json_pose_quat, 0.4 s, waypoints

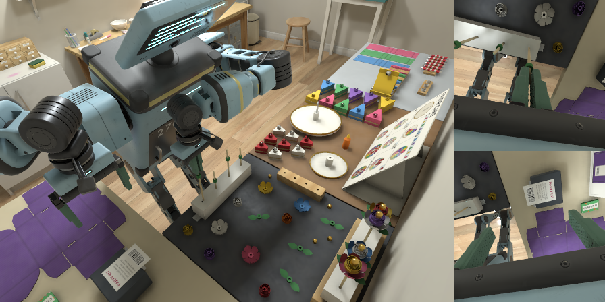R 321 -382 364, 0 0 -100, 0 -100 0, 110. L 311 -114 231, 0 1 -100, 1 -100 -1, 5. Base. Camera 772 -450 819, -51 52 -68, 76 65 -7
{"right": {"position": [0.321, -0.382, 0.364], "rotation": [0.000, -1.000, 0.000, -0.001], "gripper": 0.110}, "left": {"position": [0.311, -0.114, 0.231], "rotation": [0.004, -1.000, -0.004, 0.000], "gripper": 0.005}, "base": [0.000, 0.000, 0.000]}

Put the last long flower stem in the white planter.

{"right": {"position": [0.321, -0.381, 0.364]}, "left": {"position": [0.306, -0.114, 0.228], "rotation": [0.001, -1.000, -0.004, -0.006], "gripper": 0.006}}
